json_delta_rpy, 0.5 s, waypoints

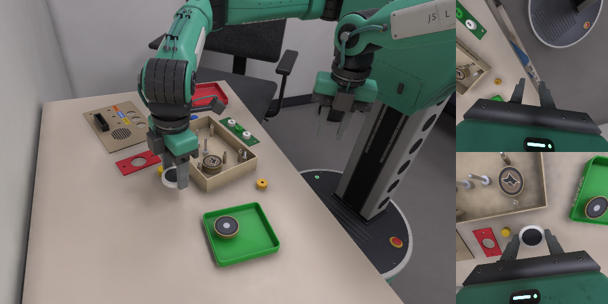R 709 -36 57, 0 1 -100, -4 100 1, 54. L 401 85 132, 0 0 -100, -65 76 0, 30. Base. Camera 902 397 506, -46 -62 -63, -83 56 6

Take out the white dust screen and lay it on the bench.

{"right": {"position": {"x": 6.9, "y": 1.4, "z": -45.1}, "rotation": {"roll": 0.0, "pitch": -0.6, "yaw": 0.0}, "grip": 0.46}, "left": {"position": {"x": -0.6, "y": -0.2, "z": 0.3}}, "base": {"forward": 0.0, "left": -0.1, "turn_left": 0.0}}
